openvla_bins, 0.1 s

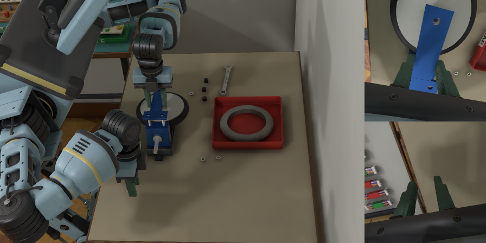R -126 168 1572, 8 75 66, 10 -67 74, 30. L -77 -57 1840, 9 75 66, 99 -1 -12, 35. Base. Camera 1322, -9 -75 -66

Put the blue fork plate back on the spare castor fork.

128 128 128 128 128 128 69 128 130 130 128 128 128 0 128 128 128
